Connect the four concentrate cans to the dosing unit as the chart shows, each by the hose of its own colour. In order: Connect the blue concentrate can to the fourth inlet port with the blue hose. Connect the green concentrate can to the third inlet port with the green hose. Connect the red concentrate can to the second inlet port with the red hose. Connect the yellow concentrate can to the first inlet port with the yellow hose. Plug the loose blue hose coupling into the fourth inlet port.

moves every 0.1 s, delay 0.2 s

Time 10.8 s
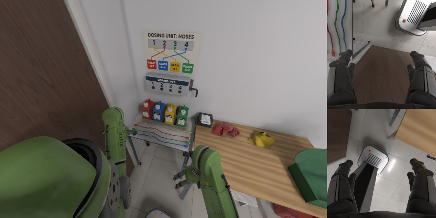C541 R534657294497600503599503511126t518426647i518574647m482574647r482426647e550620221 L444657345503600502487502401126t518574647i518426647m482426647r482574647e459623274 E526541

R500500499 L500499499
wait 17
R501499499 L501500499500501500500t500499500i500501500m500501500r500499500
R505500501502502499500t500506500i500494500m500494500r500506500 L502503499500507503500t500494500i500506500m500506500r500494500
R509501503505503499500t500512500i500489500m500489500r500511500 L504506499500514505500t500488500i500512500m500512500r500488500
R510501505506504499500t500511500i500489500m500489500r500511500 L505508499500518507500t500489500i500512500m500512500r500488500
R510501506505504499500t500509499i500490499m500490499r500510499 L505507500500519507500t500491500i500511500m500511500r500489500
R510501506505505498500t500506500i500489500m500489500r500511500 L505506500500519507500t500494500i500511500m500511500r500489500
R510501506505504498500t500505500i500489500m500489500r500511500 L505506501499519507500t500495500i500511500m500511500r500489500
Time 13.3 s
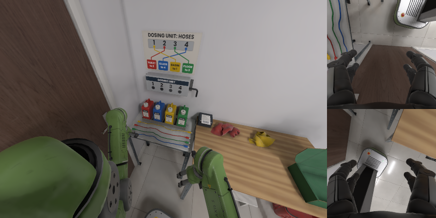C541 R537657295498600508600501508110t518437647i518563647m482563647r482437647e550623220 L445659345497600502471501404110t518563647i518437647m482437647r482563647e460624273 E526541

R510500506505504498500t500505500i500488500m500488500r500512500e500511500 L505506501499519507500t500495500i500511500m500511500r500489500e501501499
R510500506505504499500t500507500i500489498m500489498r500511498 L504505501499519506500t500493499i500511497m500511497r500489497
R510500506505505499500t500508499i500489493m500489493r500511493 L505504500499519506500t500492500i500511493m500511493r500489493
R510499505505505498500t500508500i500488488m500488488r500512488 L505504500499519507500t500491500i500512487m500512487r500488487
R510500505505505498500t500509498i500488486m500488486r500512486 L505504501498519507500t500491498i500512487m500512487r500488487
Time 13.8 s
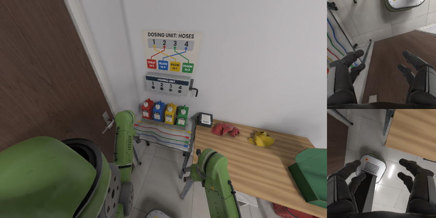C541 R542656299501599517600499500084t518446647i518547646m482547646r482453646e550627219 L447661346486599503441494419084t518553647i518453646m482453646r482547646e461625271 E526541

R510500505504504498500t500509494i500489490m500489490r500511490 L505503501498519507500t500491494i500511491m500511491r500489491
R510500505504504499500t500509491i500496495m500496495r500504495 L505502501498518507500t500492491i500504496m500504496r500496496
R500500499500500500500t500510488i500497499m500497499r500503499 L500499499500500500500t500490487i500503498m500503498r500497498
Rt500511490i500497500m500497500r500503500 Lt500489489i500503499m500503499r500497499
Rt500509493 L498498499t500491494
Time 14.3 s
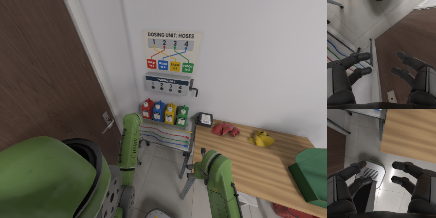C541 R547656303506597524600496492052t518461641i518529631m482529631r482471631e550630219 L449663347475597506419483444052t518539641i518471631m482471631r482529631e462626269 E526541

Rt500501503i500496499m500496499r500504499 Lt500500503i500504499m500504499r500496499
R500499499t500496504i500496499m500496499r500504499 Lt500505505i500504499m500504499r500496499
Rt500497502i500496499m500496499r500504499 Lt500503502i500504499m500504499r500496499
Rt500506496i500489496m500489496r500511496 Lt500494496i500511496m500511496r500489496
R502499500501501500500t500502496i500502501m500502501r500498501 L501499500500502500500t500497495i500497501m500497501r500503501
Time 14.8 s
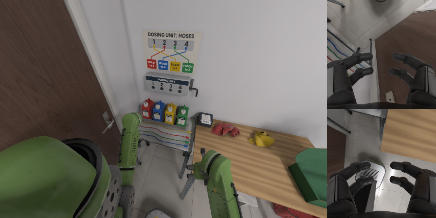C541 R546657302505597523600497493040t518469635i518525630m482525630r482475630e550629219 L449663346478597505422486439040t518531635i518475630m482475630r482525630e462626270 E526541

R507499504503503500500t500502497 L504498505500509502500t500498497
R512499508505506500500t500503499i500506502m500506502r500494502 L508497509499516504500t500497499i500494503m500494503r500506503
R515500510506507500500t500502500i500504501m500504501r500496501 L510496511499519504500t500498500i500497501m500497501r500503501
R515499510507507500500t500501500i500502500m500502500r500498500 L510496511499519504500
R514499509506507499500 L510496510499519504500
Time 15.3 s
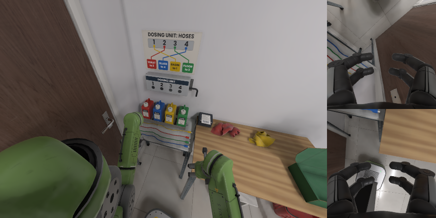C541 R549656304506596526599497489036t518472631i518525631m482525631r482475631e550630219 L450662349476597507416483448037t518528631i518475630m482475630r482525630e462625271 E526541

R513499508506507499500 L510497508498519505500
R512499507506506499500e500503500 L510497508498519505500e502503504
R512498507506506499500 L510497507499519505500
R512498507505506498500 L511497507498519504500
R511498506505506498500 L511496506498519504500
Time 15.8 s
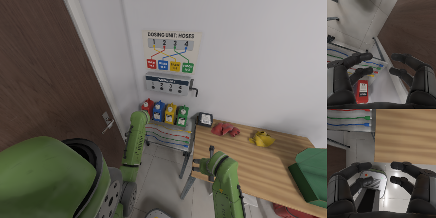C541 R556656309510593535597498476037t518473631i518527631m482527631r482473631e550633219 L455661354471595513406474480036t518527631i518474631m482474631r482526631e463625273 E526541

R510499505504506498500 L511496506498519505500
R510499504504506498500 L511497504498519506500
R509498504505506498500e500501500 L511497504498519506500e502504500
R508498504505505498500 L511498503498519505500
R508499504504505498500 L511498503498519505500
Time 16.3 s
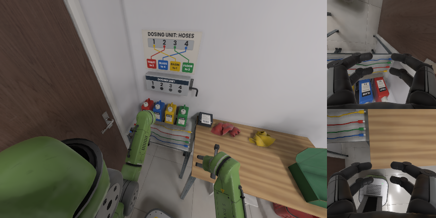C541 R562655313517590540594497466037t518473631i518527631m482527631r482473631e550635220 L461659358469593520407466513036t518527631i518474631m482474631r482526631e464624274 E526541

R508499503504505498500 L512497502498519506500
R507499502503506497500 L512498502498518506500
R507498502503505497500 L512497502498518506500
R507499502503505498500 L511498501498518506500
R508499502504505498500 L512497501498519507500
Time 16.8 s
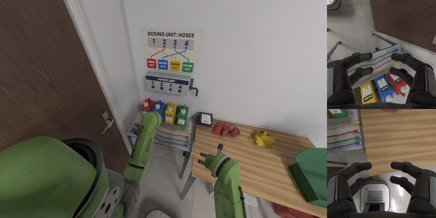C541 R566654315524586544590497457037t518473631i518527631m482527631r482473631e550636219 L467657360467590527421458544036t518527631i518474631m482474631r482526631e465625273 E526541

R507499502504505498500 L512498500498519507500
R507499501503505497500 L512498500498518507500
R507499500503505497500 L512497500498518507500
R508499501503505497500 L512497500498518507500
R508499501503505498500 L512497499498518507500
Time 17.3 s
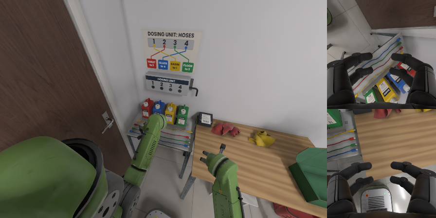C541 R570654317531583547586496449037t518473631i518527631m482527631r482473631e550637219 L473657361466588534445452569036t518527631i518474631m482474631r482526631e465624272 E526541

R508500500503505498500 L512498499498518507500
R508500499503504497500 L512498499499518507500
R507500499502504497500 L512498498499518507500
R507500499502504497500 L513497497498518508500
R507500498502505497500 L513497498498518508500
